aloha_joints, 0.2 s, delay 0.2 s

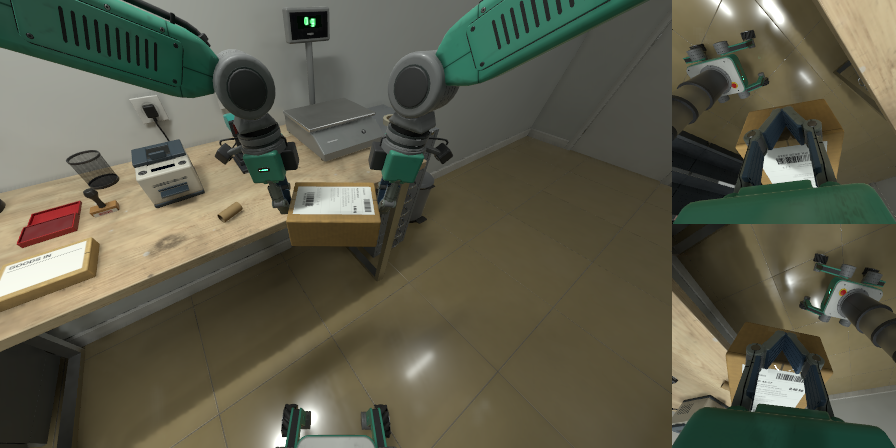R joints 139 8 37 104 -32 -47 -42, 471 -88 158, 0 11 -99, -100 0 0, 0. L joints 128 21 54 104 -54 -59 -27, 472 103 156, -1 -12 -99, 100 0 -1, 0. Torso joints 333. Base. Head 0 45. Camera 126 5 459, 70 0 -71, 0 -100 0
[2.227, 0.359, 0.935, 1.814, -0.948, -1.024, -0.473, 0.00, 2.431, 0.147, 0.646, 1.808, -0.562, -0.815, -0.737, 0.00, 0.333, 0.000, 0.000, 0.000, -0.001, 0.786]

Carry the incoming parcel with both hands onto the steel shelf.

[2.232, 0.360, 0.945, 1.824, -0.945, -1.006, -0.463, 0.00, 2.435, 0.148, 0.659, 1.815, -0.554, -0.800, -0.732, 0.00, 0.333, -0.064, 0.004, -0.129, -0.001, 0.786]
